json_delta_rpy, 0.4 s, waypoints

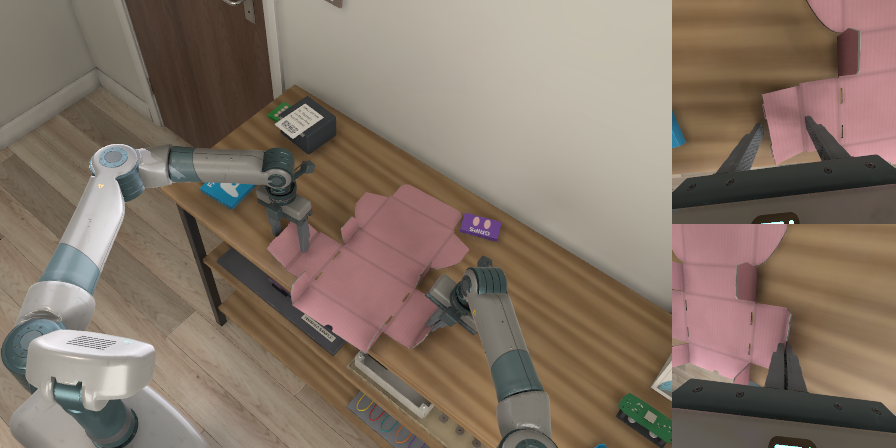R 663 -225 41, 0 31 -95, 0 -95 -31, 2. L 666 187 24, 0 -6 -100, 0 -100 6, 78. Base. Camera -5 -458 1362, 47 35 -81, 59 -81 -1

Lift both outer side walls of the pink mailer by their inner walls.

{"right": {"position": {"x": 0.0, "y": 0.0, "z": -0.2}, "rotation": {"roll": -0.2, "pitch": 0.0, "yaw": 0.0}, "grip": 0.00}, "left": {"position": {"x": 0.7, "y": -18.1, "z": 9.5}, "rotation": {"roll": -5.3, "pitch": -0.2, "yaw": 0.0}}, "base": {"forward": -0.1, "left": -0.1, "turn_left": -0.1}}
